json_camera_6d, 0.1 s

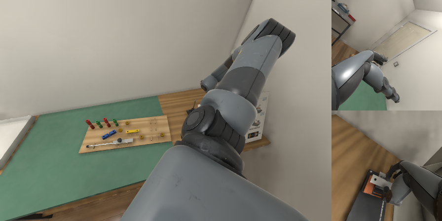R 333 -25 799, -9 70 70, 100 4 9, 7, tips 17 29 108, 25 60 109, 6 45 63, -14 42 57. L -516 140 49, -25 -70 66, 96 -26 9, 96, tips 17 13 122, 29 -106 123, 6 -107 125, -18 -107 121. Base. Head -57 48. Camera 1477, 0 -67 -74
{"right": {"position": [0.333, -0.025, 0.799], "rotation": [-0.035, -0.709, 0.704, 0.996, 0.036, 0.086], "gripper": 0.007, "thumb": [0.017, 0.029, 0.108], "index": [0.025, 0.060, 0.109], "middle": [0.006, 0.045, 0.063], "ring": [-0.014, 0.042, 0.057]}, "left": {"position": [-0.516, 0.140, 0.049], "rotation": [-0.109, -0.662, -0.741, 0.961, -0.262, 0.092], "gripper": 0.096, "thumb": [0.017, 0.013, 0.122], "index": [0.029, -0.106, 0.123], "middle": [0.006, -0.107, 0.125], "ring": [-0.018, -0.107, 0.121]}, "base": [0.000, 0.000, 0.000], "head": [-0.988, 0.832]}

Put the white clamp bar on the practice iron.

{"right": {"position": [0.334, -0.025, 0.799], "rotation": [-0.045, -0.697, 0.715, 0.991, 0.059, 0.120], "gripper": 0.000, "thumb": [0.019, 0.037, 0.103], "index": [0.025, 0.055, 0.107], "middle": [0.006, 0.045, 0.063], "ring": [-0.013, 0.042, 0.057]}, "left": {"position": [-0.517, 0.140, 0.049], "rotation": [-0.110, -0.662, -0.742, 0.961, -0.262, 0.092], "gripper": 0.096, "thumb": [0.017, 0.013, 0.122], "index": [0.029, -0.106, 0.123], "middle": [0.006, -0.107, 0.125], "ring": [-0.018, -0.107, 0.121]}, "base": [0.000, 0.000, 0.000], "head": [-0.986, 0.831]}
